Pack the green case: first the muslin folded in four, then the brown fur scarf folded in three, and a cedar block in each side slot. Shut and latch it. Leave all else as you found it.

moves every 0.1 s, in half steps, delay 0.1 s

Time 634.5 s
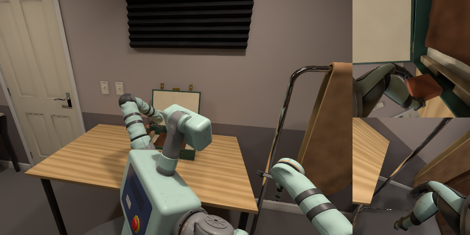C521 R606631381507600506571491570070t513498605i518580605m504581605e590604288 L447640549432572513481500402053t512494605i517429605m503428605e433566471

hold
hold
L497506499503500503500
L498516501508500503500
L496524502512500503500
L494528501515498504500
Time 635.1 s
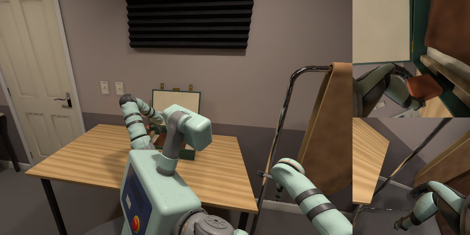C521 R606631381507600506571491570070t513498605i518580605m504581605e590604288 L447642549431571515481502402053t512494605i517429605m503428605e434567472

L495528498512498503500
L495524498510500502500
L496518495505500502500
L498514494503500501500
L499508492t502485499m500505499
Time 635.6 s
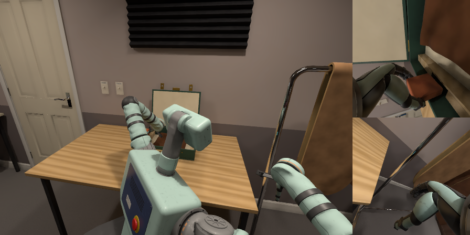C521 R606631381507600506571491570070t513498605i518580605m504581605e590604288 L445649549428566521482511402053t512494605i518429605m503428605e435571477

L497504488498500501500
L497504493494500501500
L500506500490500502500
L500506504490500502500
L499504503492500501500
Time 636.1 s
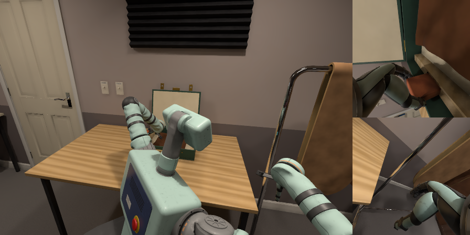C521 R606631381507600506571491570070t513498605i518580605m504581605e590604288 L445652548428566519481508402053t513494605i517428605m503428605e435572478

L500500500
L499498498498500501500
Lt499486499
hold
hold
